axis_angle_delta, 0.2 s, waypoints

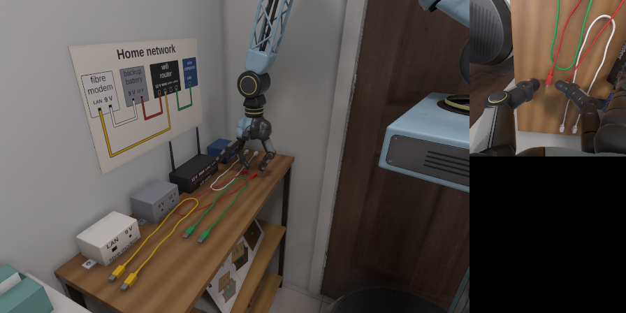R 593 84 57, -1 0 -100, 93 36 -1, 28, tips 0 -27 176, 30 123 158, 0 24 178, -30 125 157. Camera 55 731 483, 63 -65 -43, -72 -69 -2

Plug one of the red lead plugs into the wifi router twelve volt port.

position: 0.0 0.0 -1.4; rotation: -0.55 0.31 0.78 0.8; gripper: 2.8; thumb: 0.0 0.0 0.0; index: 0.0 0.1 -0.1; middle: 0.0 0.0 0.0; ring: 0.0 0.0 -0.1
